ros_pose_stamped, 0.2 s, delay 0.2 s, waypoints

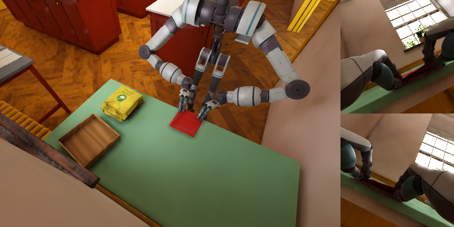R 559 12 24, 79 24 -56, 56 6 82, 0, tips 21 50 154, 29 68 156, 5 61 155. L 561 150 29, 79 -23 -56, -57 5 -82, 0, tips 20 -44 154, 31 -61 154, 6 -60 154. Base. Camera 1228 254 974, -51 -26 -82, -49 87 2
right_pose: {position: {x: 0.5594, y: 0.0117, z: 0.0238}, orientation: {x: 0.564, y: 0.680, z: 0.392, w: 0.258}}
right_gripper: {position: 0.0000}
right_thumb: {thumb_x: 0.0215, thumb_y: 0.0500, thumb_z: 0.1540}
right_index: {index_x: 0.0294, index_y: 0.0678, index_z: 0.1558}
right_middle: {middle_x: 0.0051, middle_y: 0.0613, middle_z: 0.1549}
left_pose: {position: {x: 0.5607, y: 0.1496, z: 0.0287}, orientation: {x: -0.569, y: 0.676, z: -0.389, w: 0.260}}
left_gripper: {position: 0.0000}
left_thumb: {thumb_x: 0.0203, thumb_y: -0.0444, thumb_z: 0.1541}
left_index: {index_x: 0.0311, index_y: -0.0611, index_z: 0.1544}
left_middle: {middle_x: 0.0057, middle_y: -0.0598, middle_z: 0.1541}
base: {forward: 0.0000, left: 0.0000, turn_left: 0.000}

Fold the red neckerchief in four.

right_pose: {position: {x: 0.5559, y: 0.0113, z: 0.0230}, orientation: {x: 0.564, y: 0.680, z: 0.392, w: 0.257}}
right_thumb: {thumb_x: 0.0234, thumb_y: 0.0728, thumb_z: 0.1456}
right_index: {index_x: 0.0289, index_y: 0.0510, index_z: 0.1492}
right_middle: {middle_x: 0.0067, middle_y: 0.0546, middle_z: 0.1513}
left_pose: {position: {x: 0.5573, y: 0.1502, z: 0.0276}, orientation: {x: -0.569, y: 0.676, z: -0.389, w: 0.260}}
left_gripper: {position: 0.0005}
left_thumb: {thumb_x: 0.0232, thumb_y: -0.0683, thumb_z: 0.1456}
left_index: {index_x: 0.0291, index_y: -0.0477, index_z: 0.1489}
left_middle: {middle_x: 0.0063, middle_y: -0.0544, middle_z: 0.1514}
base: {forward: 0.0001, left: -0.0002, turn_left: 0.000}
